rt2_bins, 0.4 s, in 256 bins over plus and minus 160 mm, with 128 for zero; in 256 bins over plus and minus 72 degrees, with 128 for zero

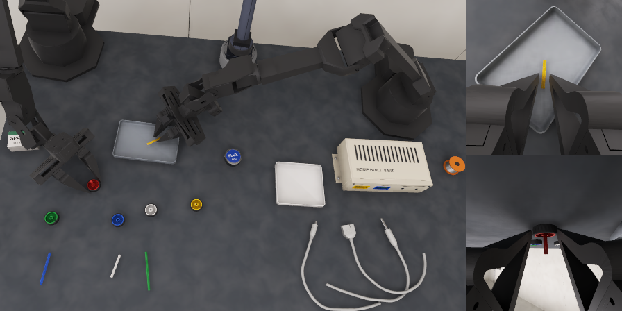R 426 -291 15, 39 67 -63, -86 51 0, 32. L 282 -165 18, 27 -51 -81, -77 -62 13, 13. Camera 695 -54 844, -43 8 -90, -11 98 14

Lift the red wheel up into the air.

0 128 130 128 128 128 128 182 128 128 128 128 128 128 204
